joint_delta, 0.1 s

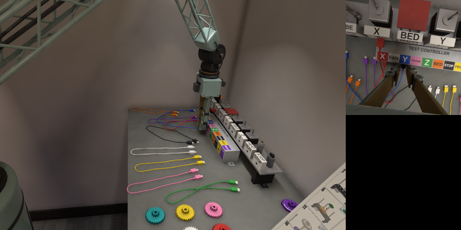R joints 13 50 90 -1 39 33, 873 -196 51, 1 -1 -100, -71 -70 0, 23. Torso joints 166. Base. Camera -18 -588 573, 75 48 -45, 56 -82 8

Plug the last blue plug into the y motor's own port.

R497479492500529502508 B500500500
